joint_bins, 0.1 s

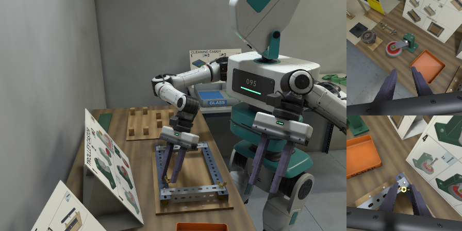R joints 82 17 -83 96 -122 81 59, 548 11 107, 45 15 -88, 33 -95 1, 34. L joints 77 63 -46 113 -110 107 53, 504 364 270, 48 13 -87, 26 -97 0, 43. Torso joints 376. Base. Camera 1032 738 728, -52 -75 -41, -82 58 -2

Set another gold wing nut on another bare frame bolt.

127 125 129 119 130 125 123 0 128 128 128 128 128 128 128 85 128 128 128 128
